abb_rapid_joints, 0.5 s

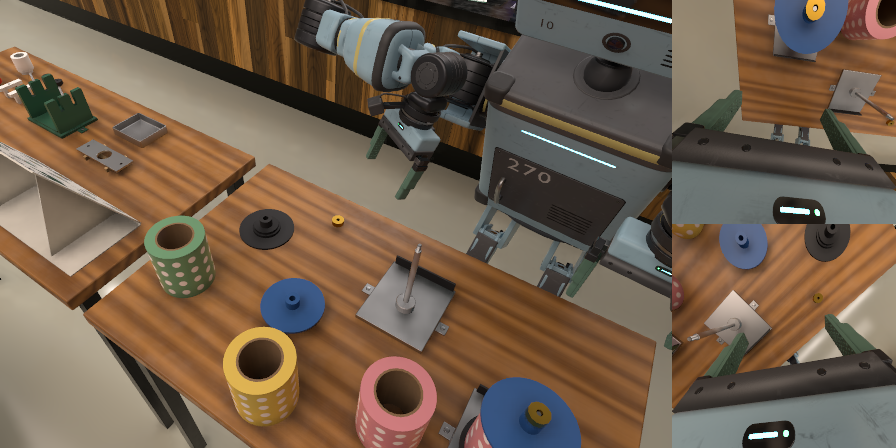R joints 144 56 -93 139 -78 102 -74, 355 -254 246, 23 -21 -95, -44 -89 9, 107. L joints 147 36 -98 97 -62 98 -119, 467 174 317, 0 0 -100, 0 -100 0, 110. Torso joints 430. Base. Camera 948 73 793, -56 -42 -72, -62 78 3
T_ROB_R: MoveAbsJ [144.2,55.9,-93.2,138.5,-77.7,102.0,-73.8], vmax, fine, tool0;
T_ROB_R: g_MoveTo 107.5;
T_ROB_L: MoveAbsJ [147.1,36.4,-98.1,97.3,-62.2,98.2,-118.9], vmax, fine, tool0;
T_ROB_L: g_MoveTo 110.0;
Set_torso [430.4];
Set_base [0.0,0.0,0.0];

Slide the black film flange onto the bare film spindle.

T_ROB_R: MoveAbsJ [135.2,68.5,-102.2,139.9,-103.9,102.8,-72.0], vmax, fine, tool0;
T_ROB_R: g_MoveTo 65.0;
T_ROB_L: MoveAbsJ [147.2,36.3,-98.1,97.3,-62.1,98.3,-118.9], vmax, fine, tool0;
